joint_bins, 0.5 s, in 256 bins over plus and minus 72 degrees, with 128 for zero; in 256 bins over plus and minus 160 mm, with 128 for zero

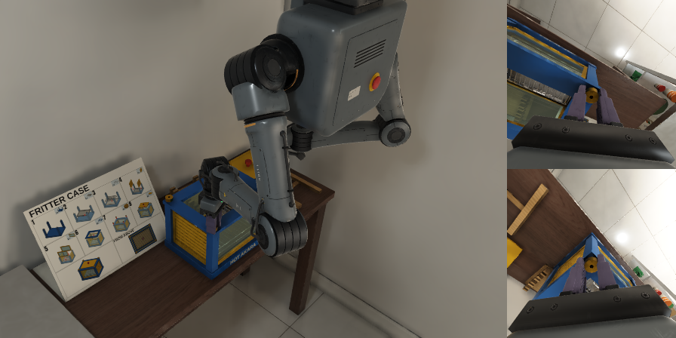R joints -22 19 -39 116 9 -87 -24, 208 -104 216, 0 -1 -100, -85 52 0, 24. L joints -34 13 -17 120 -5 -84 46, 208 177 216, 0 0 -100, -32 95 0, 23. Torso joints 775. Base. Camera -546 985 1195, 50 -65 -57, -76 -65 7

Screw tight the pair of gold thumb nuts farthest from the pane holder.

132 128 117 126 172 127 194 48 131 126 137 126 83 128 65 47 128 128 128 128
